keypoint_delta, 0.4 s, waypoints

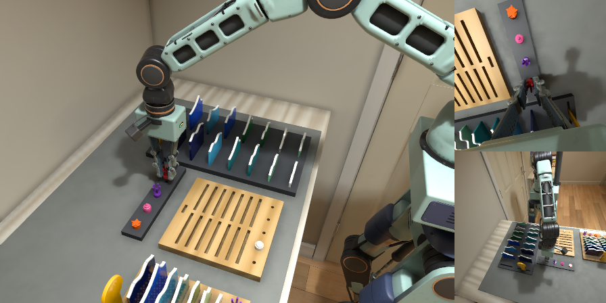R -129 621 649, 0 100 0, -94 0 33, 17. Base. Camera 688, 2 65 76, 100 -4 0

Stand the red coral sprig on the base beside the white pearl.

R533463463484500506516501495
